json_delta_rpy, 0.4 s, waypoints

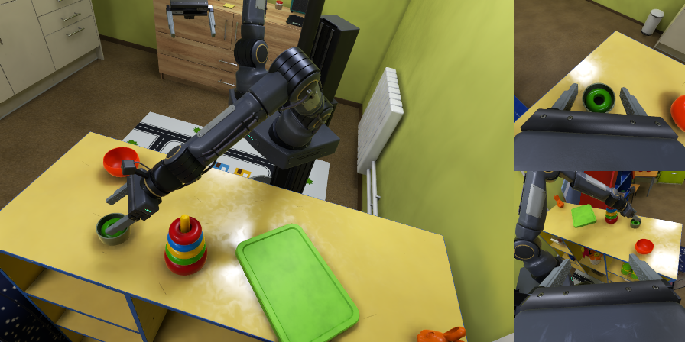R 355 -84 331, 18 81 -55, 97 -25 -5, 110. L 714 303 83, 76 -16 -63, -21 -98 0, 79. Camera 709 801 705, -44 -56 -70, -85 50 15

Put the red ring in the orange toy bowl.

{"right": {"position": {"x": -0.4, "y": -0.1, "z": 0.2}, "rotation": {"roll": 0.0, "pitch": -0.1, "yaw": 0.0}}, "left": {"position": {"x": -51.8, "y": 40.4, "z": 89.0}, "rotation": {"roll": 0.3, "pitch": 0.4, "yaw": -1.7}, "grip": 0.91}}
